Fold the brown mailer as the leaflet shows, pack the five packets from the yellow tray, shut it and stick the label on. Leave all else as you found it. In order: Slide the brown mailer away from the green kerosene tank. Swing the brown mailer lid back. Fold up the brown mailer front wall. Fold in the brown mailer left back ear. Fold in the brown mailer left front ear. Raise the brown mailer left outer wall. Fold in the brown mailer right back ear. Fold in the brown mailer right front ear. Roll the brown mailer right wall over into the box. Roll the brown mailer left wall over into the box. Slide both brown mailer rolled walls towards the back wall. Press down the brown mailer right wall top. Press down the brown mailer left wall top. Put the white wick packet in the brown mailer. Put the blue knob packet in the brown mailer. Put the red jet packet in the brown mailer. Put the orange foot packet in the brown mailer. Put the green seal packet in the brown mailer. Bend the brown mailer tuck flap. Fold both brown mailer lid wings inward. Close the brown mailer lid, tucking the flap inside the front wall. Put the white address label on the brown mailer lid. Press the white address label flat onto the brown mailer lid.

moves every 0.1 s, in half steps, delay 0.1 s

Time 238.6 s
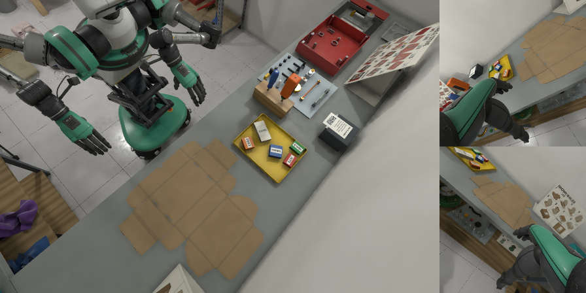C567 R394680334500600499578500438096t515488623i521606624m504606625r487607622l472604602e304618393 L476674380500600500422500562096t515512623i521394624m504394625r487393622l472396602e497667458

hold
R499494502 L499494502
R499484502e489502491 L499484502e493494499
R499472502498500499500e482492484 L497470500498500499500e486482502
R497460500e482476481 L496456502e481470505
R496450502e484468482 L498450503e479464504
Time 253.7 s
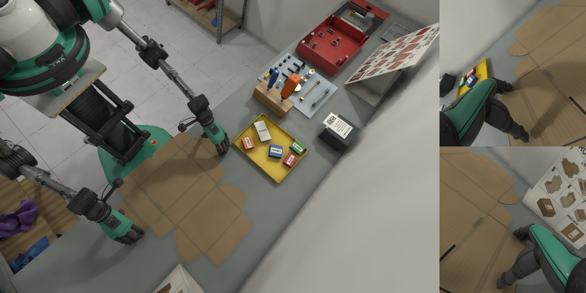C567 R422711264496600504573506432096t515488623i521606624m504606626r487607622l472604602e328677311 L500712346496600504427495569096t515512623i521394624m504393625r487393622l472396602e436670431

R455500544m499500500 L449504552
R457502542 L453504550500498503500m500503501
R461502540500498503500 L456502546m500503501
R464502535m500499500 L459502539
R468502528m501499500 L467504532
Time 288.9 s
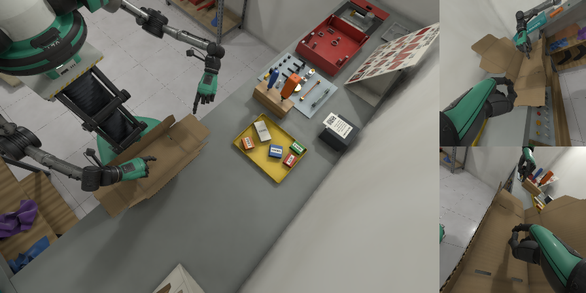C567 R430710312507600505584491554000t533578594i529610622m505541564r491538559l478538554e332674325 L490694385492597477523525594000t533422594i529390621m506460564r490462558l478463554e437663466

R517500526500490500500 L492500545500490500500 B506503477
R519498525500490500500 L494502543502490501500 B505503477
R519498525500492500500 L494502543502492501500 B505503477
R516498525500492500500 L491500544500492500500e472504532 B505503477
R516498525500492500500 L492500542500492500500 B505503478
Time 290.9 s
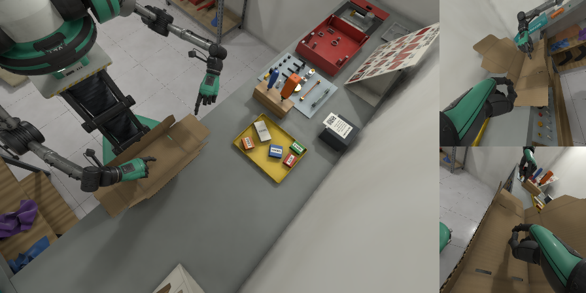C567 R430711311507600505584491553000t533578594i529610622m505541564r491538559l478538554e334674330 L494694382492596474525527593000t533422594i529390621m506460564r490462558l478463554e442663470

R504520498500502500500 L567488451491506498500
R504518498 L540492468
R503516500500502500500
R500508500
L499498502
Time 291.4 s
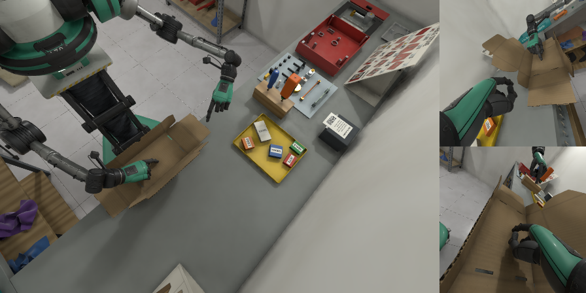C567 R431715311508600505585490552000t533578594i529610621m505541564r491538559l478538554e335674331 L505692374491595471528531591000t533422594i529390621m506460564r490462558l478463554e453661457

hold
hold
hold
hold
L504534472494502501500
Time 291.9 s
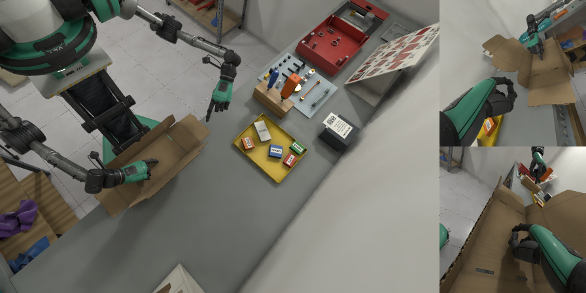C567 R431715311508599506585490552000t533578594i529610621m505541564r491538559l478538554e335674331 L505692374491595471528531591000t533422594i529390621m506460564r490462558l478463554e453661457

Ri499499501 L511570445490506503500
L513586432489508504500
Ri500498501 L511582432489508504500
Ri499499500 L495570435490506503500
Ri499500500 L480552441494504501500
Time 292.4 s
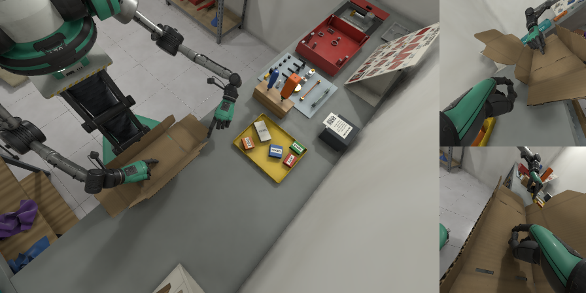C567 R431715311508599506585490552000t533578594i529610622m505541564r491538559l478538554e335674331 L507710359486592464532539586000t533422594i529390621m506460564r490462558l478463554e455663441

Ri499499500 L468530454
Ri499498500 L458510469498500499500
L456496498
L458488521
R500504500i499497501 L459484526500496500500
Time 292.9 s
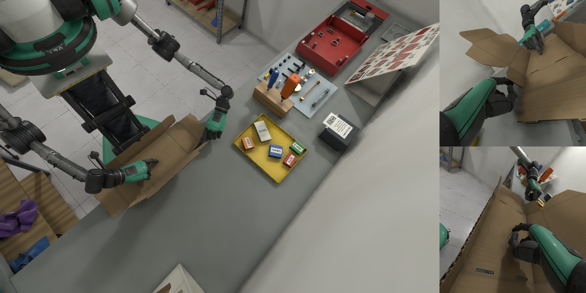C567 R431715311508599506585490552000t533578594i529610620m505541564r491538559l478538554e335674331 L497715352486591462533541585000t533422594i529390621m506460564r490462558l478463554e450667437

L454484520500494500500
L449486510502492501500
Ri499497502 L448488502502492501500
L447488493503490500500
L448488485506488499500
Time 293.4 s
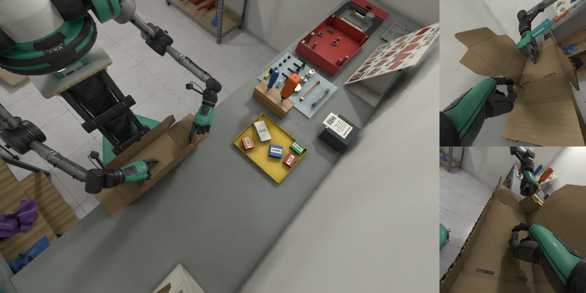C567 R431715311508599506585490552000t533578594i529610621m505541564r491538559l478538554e335674331 L484711356489592462527540588000t533422594i528391622m506460564r490462558l478463554e441672450

Ri499498501 L450492476508486499500
L456496468508484499500i501498499
L463500463508482499500i501498499
L474500462508482499500i501498499
L487500474
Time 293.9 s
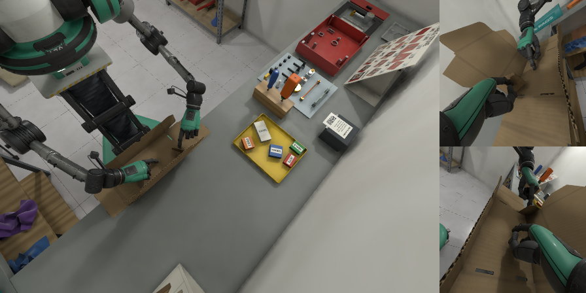C567 R431715311508599506585490552000t533578594i529610621m505541564r491538559l478538554e335674331 L473710348495595468514533593000t533422594i529391621m506460564r490462558l478463554e434674453

L497500490501496498500
Li501498500
L500500500
hold
Li500498499
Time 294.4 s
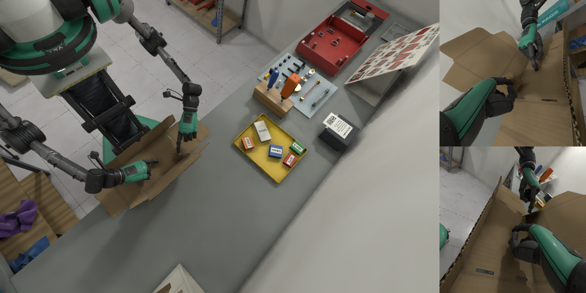C567 R431715311508599506585490552000t533578594i529610621m505541564r491538559l478538554e335674331 L472710346497595469511531594000t533422594i529389621m506460564r490462558l478463554e433675452

hold
hold
Li500500499
hold
Ri499497501 Li500501500
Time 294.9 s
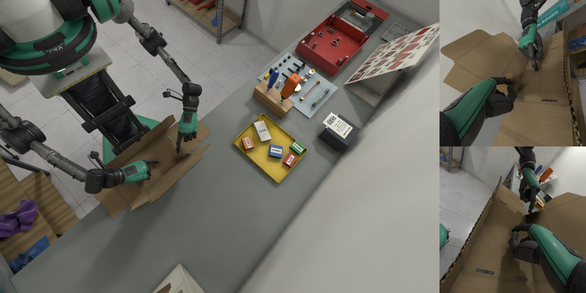C567 R431715311508599506585490552000t533578594i529610621m505541564r491538559l478538554e335674331 L472709346497595469511531594000t533422594i529389620m506460564r490462558l478463554e433675452

L505500504500502500500
L521502525496512502500i500501501
L537502550490522503500i499501501
L543502575492518501500i499501501
Ri498497501 L538502591497510500500
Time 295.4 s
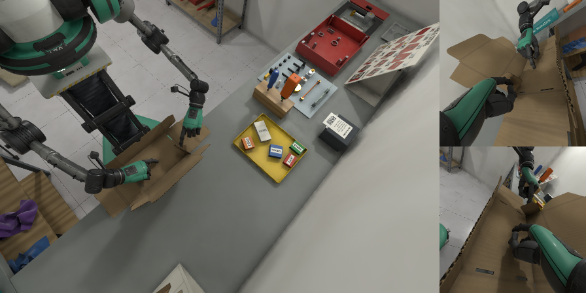C567 R431715311508599506585490552000t533578594i529610621m505541564r491538559l478538554e335674331 L477709353492593465520536591000t533422594i529390621m506460564r490462558l478463554e436673454

L523504603502502501500
L508506606503498500500
L485510606
L470512596503498500500
L476508560
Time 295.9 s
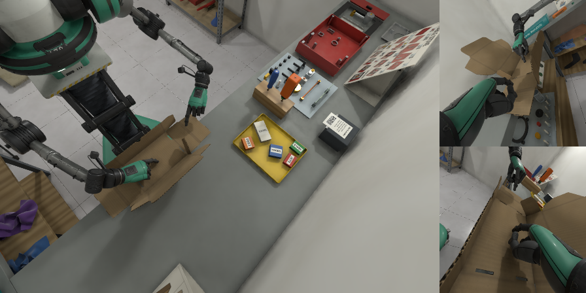C567 R431715311508599506585490552000t533578594i528610621m505541564r491538559l478538554e335674331 L479711380493594466521535591000t533422594i528390622m506460564r490462558l478463554e431669471

hold
Ri500498501 L500502500
hold
hold
hold
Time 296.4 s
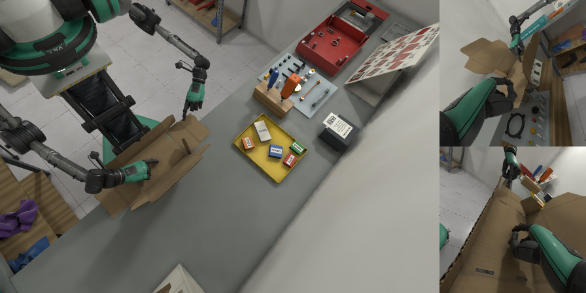C567 R431715311508599506585490552000t533578594i529610621m505541564r491538559l478538554e335674331 L477712385493594467521534592000t533422594i528390622m506460564r490462558l478463554e426667476

Ri499497501 L472500532
L444500555
L434504529
L444508484
L469506458500502500500
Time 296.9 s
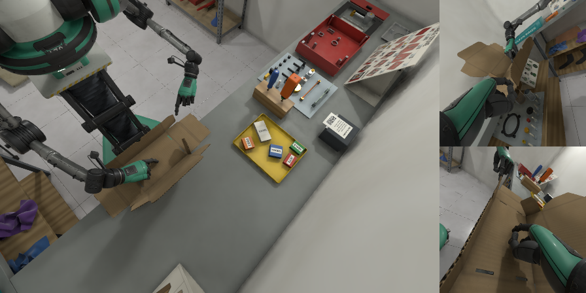C567 R431715311508599506585490552000t533578594i528610621m505541564r491538559l478538554e335674331 L466712391493594466521534592000t533422594i528390622m506460564r490462558l478463554e417665483

L497502452502504501500
L517498452502506501500
L526496454499508502500i500499499
L523494452497508500500
L515494446500510500500i500498499
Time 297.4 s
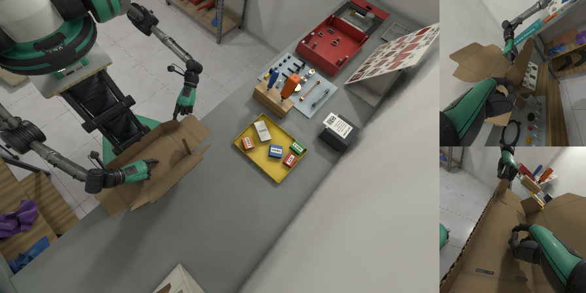C567 R431715311508599506585490552000t533578594i528610621m505541564r491538559l478538554e335674331 L467712379490594467525534590000t533422594i529392622m506460564r490462558l478463554e423668476

L503494444504516498500
L496492443507520498500
L485492448508520496500i501498499
Ri500497502 L473492453509520495500i501498499
L465494464509520495500
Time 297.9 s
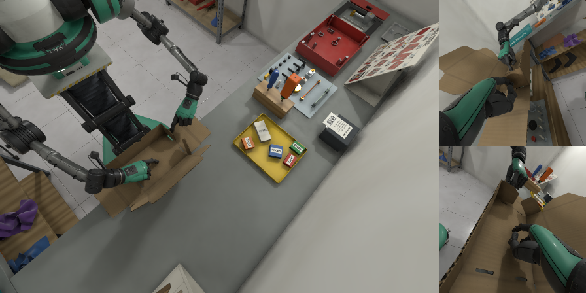C567 R431715311508599506585490552000t533578594i528610621m505541564r491538559l478538554e335674331 L466711365488596474540529587000t533422594i529391621m506460564r490462558l478463554e435670465

L464496474507518495500
L476498486504512498500
hold
Li500498500
hold
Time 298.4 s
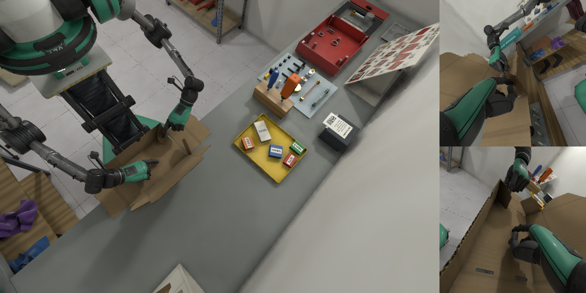C567 R431715311509599506585490552000t533578594i529610622m505541564r491538559l478538554e335674331 L460710361487597479550524583000t533422594i529390621m506460564r490462558l478463554e439670460

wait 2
Ri500497500 Li501499499
hold
Ri500498500
Li501500500
Li500501500
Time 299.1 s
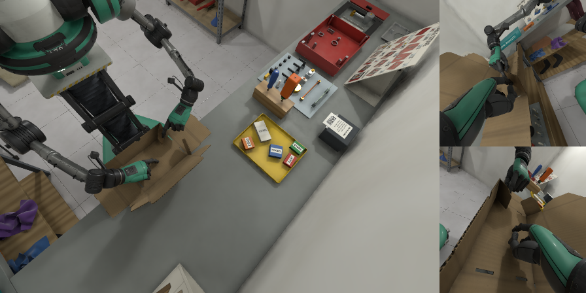C567 R431715311508599506585490552000t533578594i529610621m505541564r491538559l478538554e335674331 L460710361487597479550524583000t533422594i529389621m506460564r490462558l478463554e439670460

L503500502500498500500
L524502519495486503500i500501501
L545504540489476504500
Ri500497501 L548498568492470504500
L540492588499468502500e455484569
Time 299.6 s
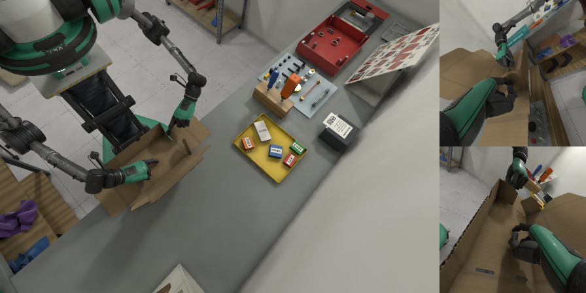C567 R431715311508599506585490552000t533578594i529610621m505541564r491538559l478538554e335674331 L466710366488596473539529587000t533422594i529390622m506460564r490462558l478463554e436670464

L526490599503470500500e446480575
Ri500497502 L512494604506472499500e437476573
L495506603507476498500
L481516602506480499500
L471522602506482499500
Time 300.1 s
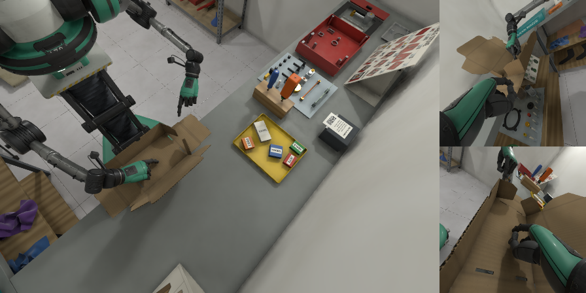C567 R431715311509599506585490552000t533578594i529610622m505541564r491538559l478538554e335674331 L470709393496596474516527595000t533422594i529390622m506460564r490462558l478463554e421664483

Ri500498501 L470520596504482501500
L480514561
Ri501499500 L494506521503496500500
hold
hold
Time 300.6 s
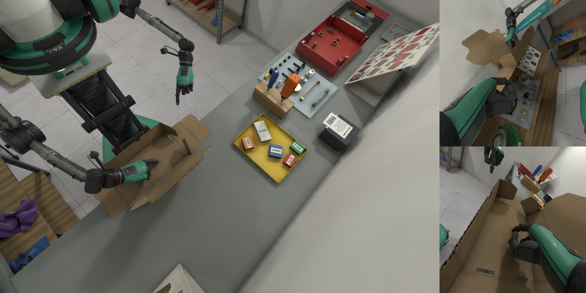C567 R431715311509599506585490552000t533578594i529611621m505541564r491538559l478538554e335674331 L465713409499597476506524597000t533422594i529390622m506460564r490462558l478463554e404659491

Ri500497501 L500500500
hold
Ri500496501 Lt500502503i499499499
Lt500521521i498494496m500499513r500501506l501500501
Lt496559533i495488492m499480540r499495531l501502514
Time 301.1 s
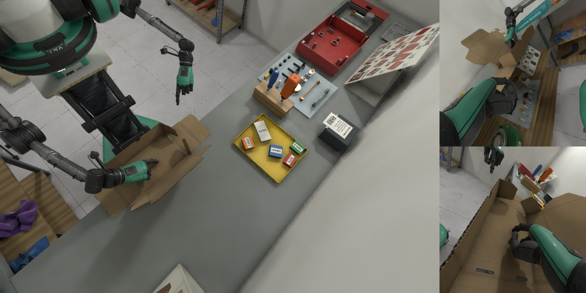C567 R431715311508599506585490552000t533578594i529610621m505541564r491538559l478538554e335674331 L465713409499597476506524597000t533423596i528390621m506460565r490462559l478463554e404659491

Ri500497501 Lt486595517i494485489m499440549r497460555l497484544
Lt484588496i494488490m499419531r497415542l493440546
Lt487559482i497491493m499434507r499413513l489415517
Lt494528484m500467494r500444490l494431489
Lm500485493l498466479
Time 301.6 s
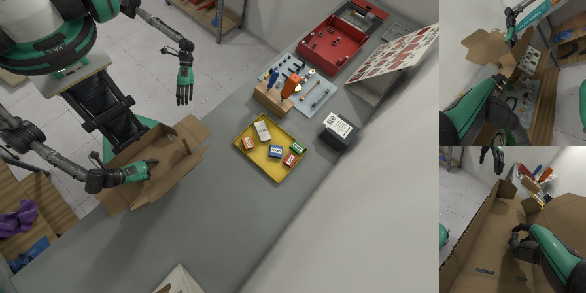C567 R431715311508599506585490552000t533578594i529610621m505541564r491538559l478538554e335674331 L465713409499597476507524597096t517530612i521372608m504380613r487380611l470395601e404659491

Lm500492496r500494497l501489489
Lr500498499l501495494
Ll500498497
Ri500496502 Lt499500499
L501516496497498500500t499500499
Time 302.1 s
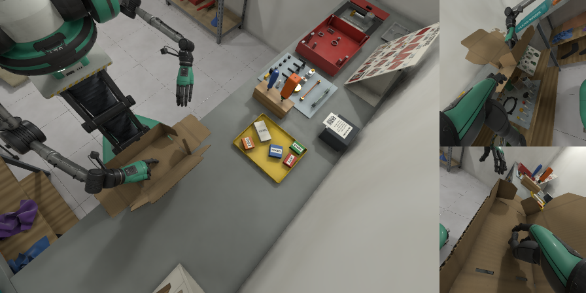C567 R431715311508599506585490552000t533578594i529610621m505541564r491538559l478538554e335674331 L465713409499597476506524597096t516537607i521370607m504370608r487369605l470376584e404659491

L505542491492496501500
L507562488487496500500
L506570487486494502500
L506566482487494500500
L510558477487496500500
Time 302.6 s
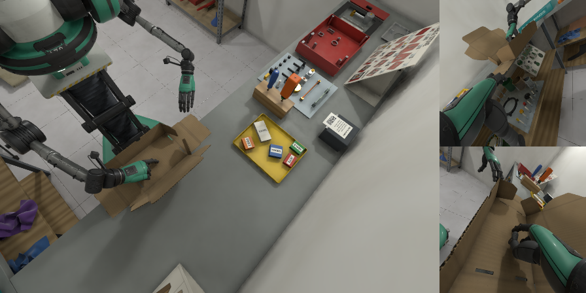C567 R431715311509599506585490552000t533578594i529610622m505541564r491538559l478538554e335674331 L467726406499594467502533594096t515536606i521370607m504370608r487369605l470377586e403664486

L514544470490496500500
L517522462
Ri499497501 L518506458
L519500456
L514500466
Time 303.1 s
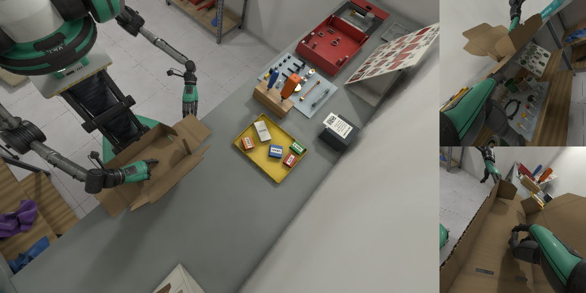C567 R431715311509599506585490552000t533578594i528610621m505541564r491538559l478538554e335674331 L470734397499593462501538593096t515536606i521370607m504370608r487369605l470377586e406670477

L508498481
Ri501496501
hold
Ri502496501
L503490502
L505476507
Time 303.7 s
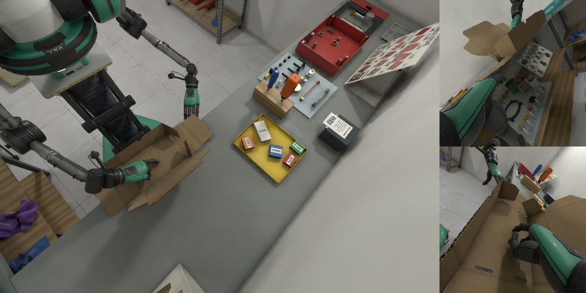C567 R431715311508599506585490551000t533578594i528610621m505541564r491538559l478538554e335674331 L472734394500593462501538593096t515536606i521370607m504370608r487369605l470377586e409672475

Ri502496502 L508464509m499499499
L510460510
L508458506502500501500
Ri502495502 L502456501
L497456495503500500500
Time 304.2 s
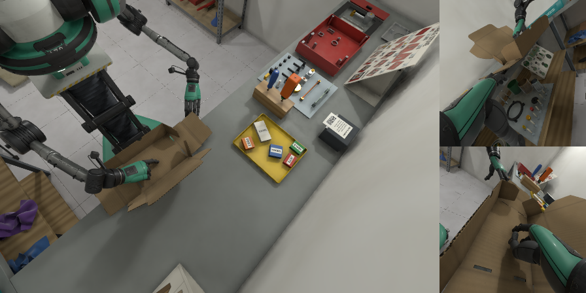C567 R431715311509599506585490551000t533578594i529610621m505541564r491538559l478538554e335674331 L474725395500593463500537593096t515536606i521370607m504370608r487369605l470377586e409669478

L495456493
Ri501496501 L495454491503502500500
L491452485
L488454483502502501500
L488454480502504501500
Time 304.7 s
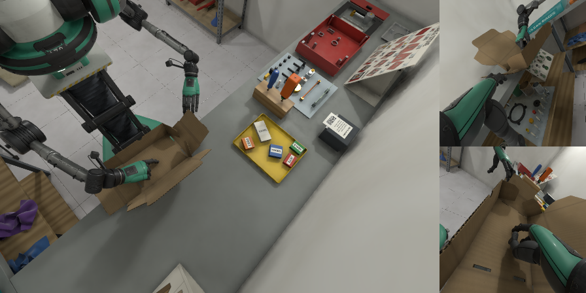C567 R431715311509599506585490551000t533578594i529610621m505541564r491538559l478538554e335674331 L473713393500594465501535594096t515536606i521370607m504370608r487369605l470377586e410667482

L489456479503510500500
L491460475500518500500
L492466471500522500500
L494468469500524500500i500498498
L495470468502526501500m501501501
